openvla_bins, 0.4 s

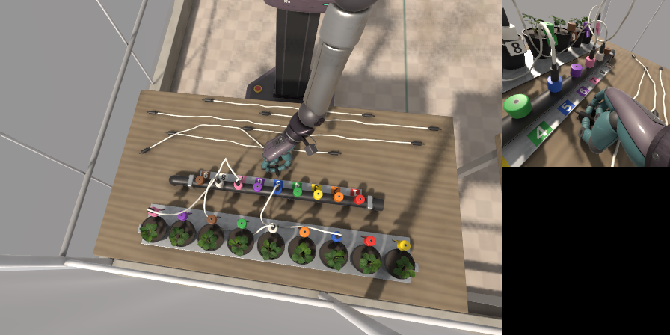R 85 12 954, 12 64 76, -99 17 1, 0, tips 18 37 105, 19 57 107, 7 45 63, -10 42 56, -22 42 51. Base. Camera 909, -7 -31 -95

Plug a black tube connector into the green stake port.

125 125 109 129 117 123 0 127 122 135 127 133 134 128 129 126 128 129 127 128 129 127 128 128 128
